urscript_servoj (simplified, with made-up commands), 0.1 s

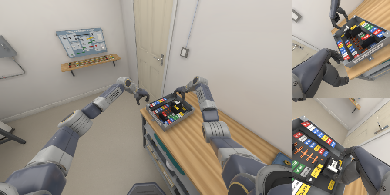R joints 24 61 -22 41 40 -73 -40, 685 -303 117, -5 -5 -100, 87 49 -7, 52, tips 15 13 124, 24 80 125, 6 80 125, -10 40 66, -21 39 60. L joints 10 70 -64 48 77 -62 -33, 641 -6 138, 0 0 -100, -48 88 0, 53, tips 15 -13 124, 24 -80 125, 7 -81 126, -10 -41 66, -21 -39 59. Torso joints 657. Base. Head -3 43. Camera 119 -5 674, 73 -4 -68, -5 -100 0
right: servoj([0.4164, 1.0661, -0.3900, 0.7127, 0.6918, -1.2697, -0.7037])
right: rq_move(117)
right: set_thumb([0.015, 0.013, 0.124])
right: set_index([0.024, 0.080, 0.125])
right: set_middle([0.006, 0.080, 0.125])
right: set_ring([-0.010, 0.040, 0.066])
right: set_little([-0.021, 0.039, 0.060])
left: servoj([0.1707, 1.2174, -1.1207, 0.8378, 1.3416, -1.0801, -0.5765])
left: rq_move(115)
left: set_thumb([0.015, -0.013, 0.124])
left: set_index([0.024, -0.080, 0.125])
left: set_middle([0.007, -0.081, 0.126])
left: set_ring([-0.010, -0.041, 0.066])
left: set_little([-0.021, -0.039, 0.059])
set_torso([0.657])
set_base([0.000, 0.000, 0.0000])
set_head([-0.0513, 0.7490])

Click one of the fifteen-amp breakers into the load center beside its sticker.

right: servoj([0.4945, 1.0071, -0.3725, 0.8736, 0.6165, -1.2843, -0.5228])
left: rq_move(113)
left: set_thumb([0.015, -0.012, 0.124])
left: set_ring([-0.010, -0.041, 0.065])
set_base([0.000, 0.000, 0.0002])
